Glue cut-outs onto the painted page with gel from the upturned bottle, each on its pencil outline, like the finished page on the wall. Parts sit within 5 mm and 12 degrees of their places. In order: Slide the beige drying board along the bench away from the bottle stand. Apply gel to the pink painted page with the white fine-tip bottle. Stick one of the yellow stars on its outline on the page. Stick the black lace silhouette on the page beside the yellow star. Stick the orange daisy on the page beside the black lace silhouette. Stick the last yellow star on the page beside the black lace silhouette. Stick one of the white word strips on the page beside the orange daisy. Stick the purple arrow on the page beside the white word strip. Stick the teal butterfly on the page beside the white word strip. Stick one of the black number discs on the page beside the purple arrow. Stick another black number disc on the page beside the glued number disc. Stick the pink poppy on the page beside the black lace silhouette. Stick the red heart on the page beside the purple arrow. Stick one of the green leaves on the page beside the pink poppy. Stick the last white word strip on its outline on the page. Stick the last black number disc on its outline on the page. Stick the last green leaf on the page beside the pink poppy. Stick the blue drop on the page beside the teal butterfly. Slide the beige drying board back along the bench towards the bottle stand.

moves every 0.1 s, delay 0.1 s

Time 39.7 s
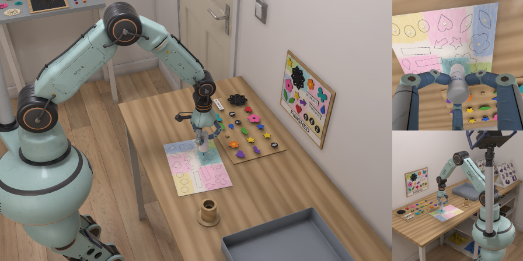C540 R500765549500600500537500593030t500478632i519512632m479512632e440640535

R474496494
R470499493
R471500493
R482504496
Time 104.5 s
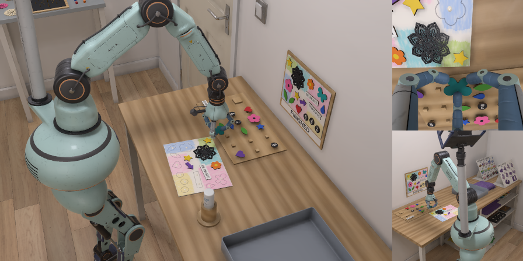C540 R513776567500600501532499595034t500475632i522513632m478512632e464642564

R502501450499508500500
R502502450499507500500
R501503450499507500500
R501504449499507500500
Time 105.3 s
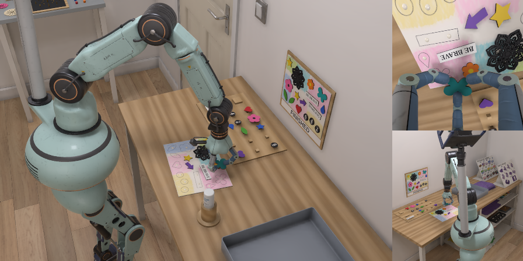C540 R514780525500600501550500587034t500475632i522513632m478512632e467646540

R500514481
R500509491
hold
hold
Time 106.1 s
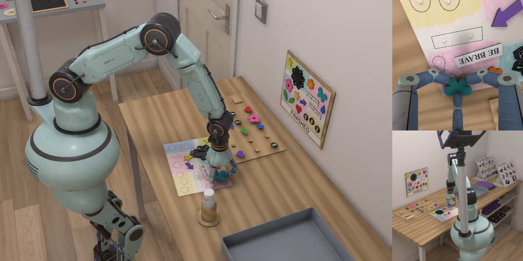C540 R514786520500600500550500586034t500475632i522513632m479513632e469651536

R500506500t500501499
Ri499500500
Rt500499500i501501500m499501500
Rt500497500i503502500m497502500
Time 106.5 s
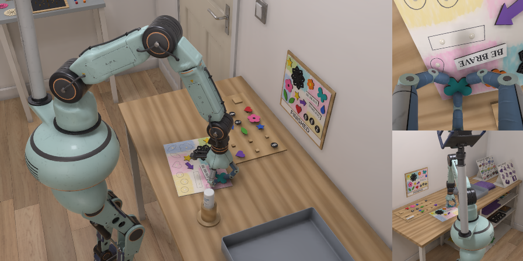C540 R514788520500600500551500586034t500475632i522513632m478513632e470652536

hold
Ri502501500m498501500
Rt500498500
hold
Rm499500501
hold
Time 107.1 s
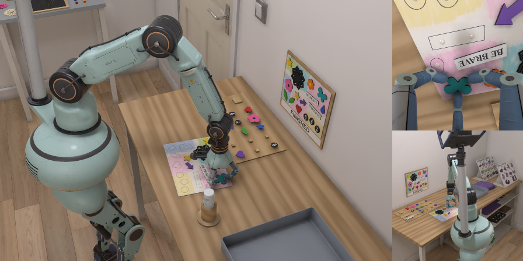C540 R514788520500600500551500586042t500471632i525514632m475514633e470652536

Ri501500501
R500499500
R500494500
R501488501t500501501i499500500m501499500
R506483505500502500500t500503499i496498498m503498498
R513479511500504500500t500504500i497498500m503498500
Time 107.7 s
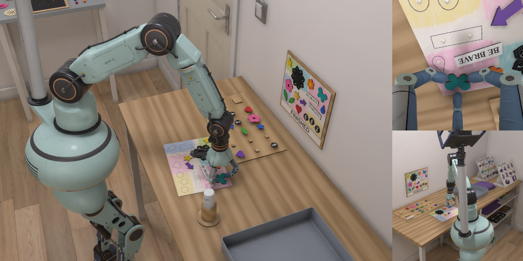C540 R515783520500600500552500586040t500472632i524514632m476514632e468649537

R523482519500506500500t500502499i497498499m503499499
R531488525500508500500t500501501i499500501m501500501
R535493528500509500500t500501500i498499499m502499499
R536496528501510500500t500499500i500500501m500500501
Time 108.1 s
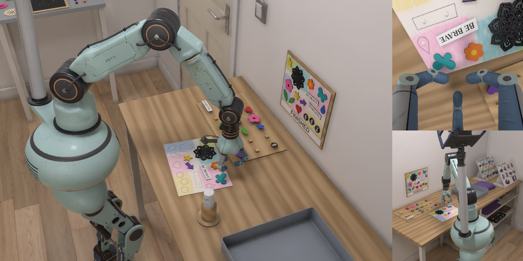C540 R527777530500600499561501579035t500475632i522513632m478513632e470650543

R535497528501509500500t500501500
R533498526500508500500t500500501
R528499523500505499500
R522500518501503499500
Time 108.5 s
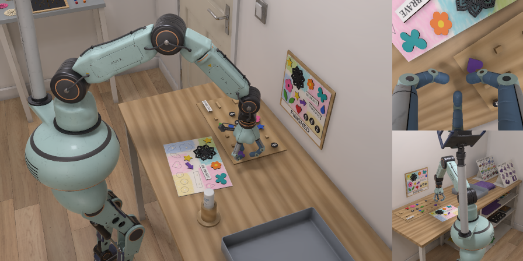C540 R541776541500600499570501572035t500475633i522513633m478513633e475658549

R512500510
hold
hold
hold
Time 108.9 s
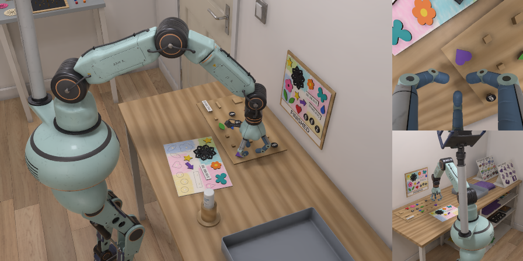C540 R544776544500600500571500571035t500475633i522513633m478513633e476660550

hold
B507499498
B517498496
B520498496
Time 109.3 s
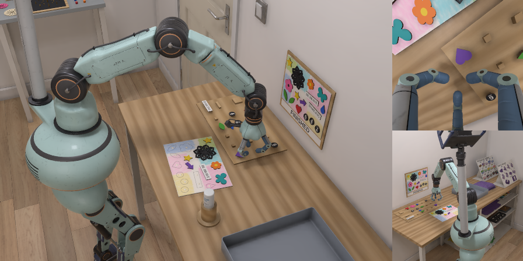C540 R546776544501600501571499570035t500475633i522513633m478513633e479660551

R503502502 B513499497
hold
hold
hold
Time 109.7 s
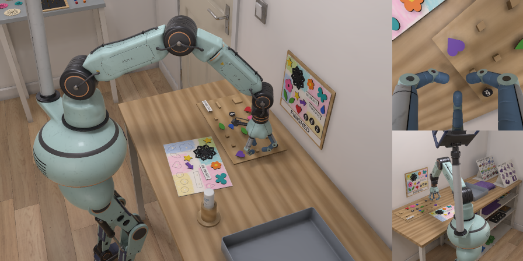C540 R550776545500600500571500570035t500475633i522513633m478513633e482661552

hold
hold
R500500500
hold
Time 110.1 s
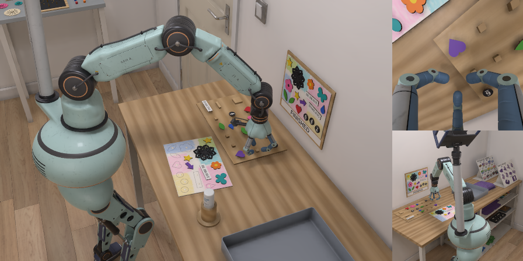C540 R550776545500600500571500570035t500475633i522513633m478513633e482660552

hold
hold
R507491505500502500500
R515485512500503500500
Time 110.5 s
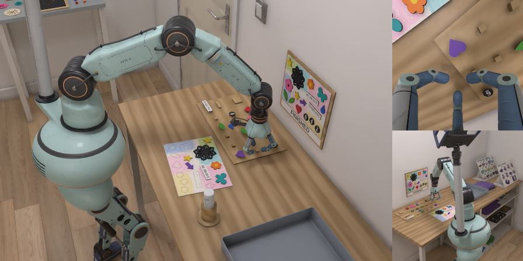C540 R551775546500600500572500569035t500475633i522513633m478513633e481660553

R525491521500506500500
R533502527500508500500
R535511528500508500500
R531516524500508500500
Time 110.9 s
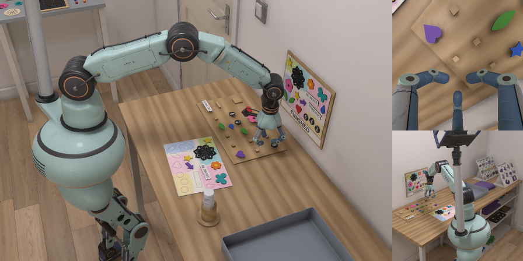C540 R564774556500600500579500562035t500475633i522513633m478513633e486673557

R522519518
R512519510500502499500
R505512504500501499500
R502504501
